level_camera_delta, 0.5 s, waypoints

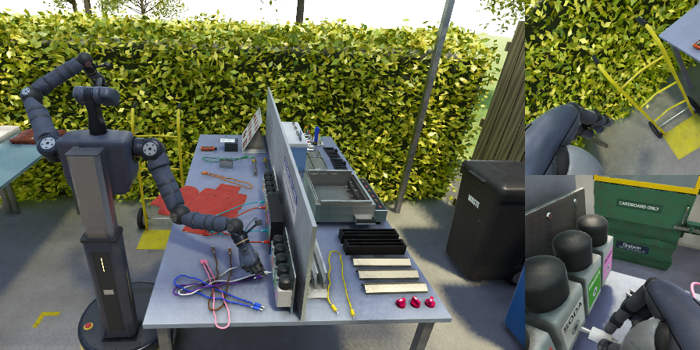R 39 1005 1097, 53 85 4, 7 0 -100, 0, tips 16 36 124, 16 57 126, 7 45 62, -10 43 55, -22 42 50. L -886 492 1928, 0 100 0, 6 0 -100, 96, tips 15 12 123, 21 -106 124, 4 -106 125, -13 -107 122, -28 -104 102. Base. Camera 1081, 2 45 89, 100 -4 0

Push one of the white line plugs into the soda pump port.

R507503500t502514495i503484494m500500500r500499500l500500500 L500500500
